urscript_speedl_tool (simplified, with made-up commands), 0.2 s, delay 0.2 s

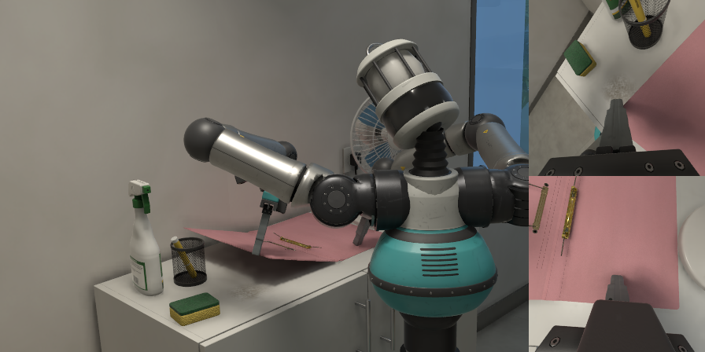R 218 650 1770, -28 91 31, 75 0 67, 0. L -48 571 1527, -31 91 -29, 0 30 95, 0. Camera 665, -1 25 97, 100 5 0

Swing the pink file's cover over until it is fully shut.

right: speedl(in_tool([0.000, 0.000, 0.000, 0.00, 0.00, 0.00]), a=5)
right: rq_move(255)
left: speedl(in_tool([0.001, -0.001, -0.048, 0.00, 0.00, 0.00]), a=5)
left: rq_move(255)
